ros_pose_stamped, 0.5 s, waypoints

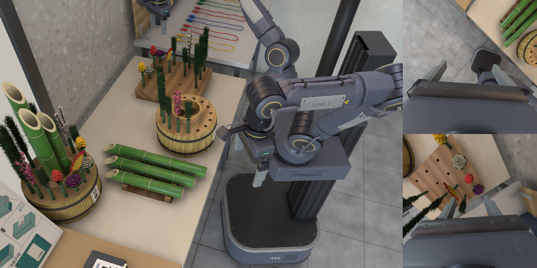R 557 -500 266, 4 5 -100, 64 -77 -1, 66. L 296 403 433, 3 1 -100, 26 -97 0, 110. Base. Camera 465 936 1142, -6 -67 -74, -100 5 3
right_pose: {position: {x: 0.5571, y: -0.5000, z: 0.2663}, orientation: {x: -0.940, y: -0.339, z: -0.026, w: 0.016}}
right_gripper: {position: 0.0655}
left_pose: {position: {x: 0.2958, y: 0.4026, z: 0.4329}, orientation: {x: -0.991, y: -0.130, z: -0.016, w: 0.003}}
left_gripper: {position: 0.1100}
base: {forward: 0.0000, left: 0.0000, turn_left: 0.000}

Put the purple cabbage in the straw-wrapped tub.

right_pose: {position: {x: 0.5602, y: -0.5423, z: 0.1604}, orientation: {x: -0.965, y: -0.263, z: -0.016, w: 0.004}}
left_pose: {position: {x: 0.2958, y: 0.4024, z: 0.4329}, orientation: {x: -0.991, y: -0.130, z: -0.016, w: 0.002}}
base: {forward: 0.0001, left: 0.0000, turn_left: 0.000}
